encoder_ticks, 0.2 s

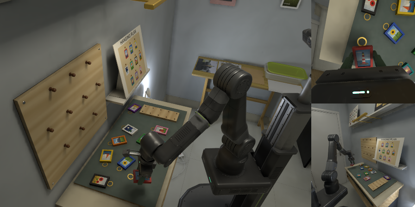R joints -27 32 93 -13 47 32, 545 133 115, 20 -8 -98, 4 -100 9, 57. Torso joints 419. Base. Camera 574 741 953, -10 -80 -59, -100 8 6
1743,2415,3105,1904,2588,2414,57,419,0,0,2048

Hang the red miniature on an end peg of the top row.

1728,2376,3105,1784,2575,2514,47,419,0,0,2048
